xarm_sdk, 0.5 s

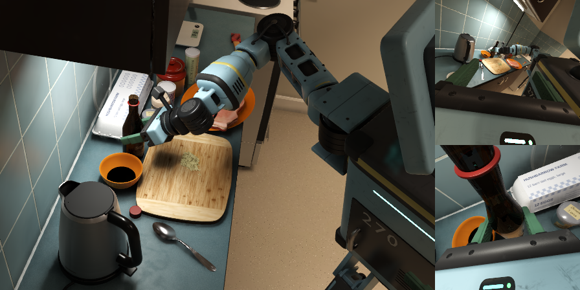R 327 -674 89, 46 -68 -57, -83 -55 -1, 57. L 383 86 376, -15 -99 -7, -95 13 27, 110. Camera 848 180 992, -52 -52 -68, -78 62 12
right.set_servo_cartesian([326.6, -673.8, 89.1, -179.0, -55.1, -57.1])
right.set_gripper_position(443)
left.set_servo_cartesian([383.1, 85.6, 375.9, 104.3, -73.6, -22.4])
left.set_gripper_position(850)

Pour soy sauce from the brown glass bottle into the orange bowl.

right.set_servo_cartesian([325.9, -671.0, 145.6, -176.7, -53.9, -56.8])
right.set_gripper_position(368)
left.set_servo_cartesian([382.6, 86.0, 376.5, 104.4, -73.6, -22.5])
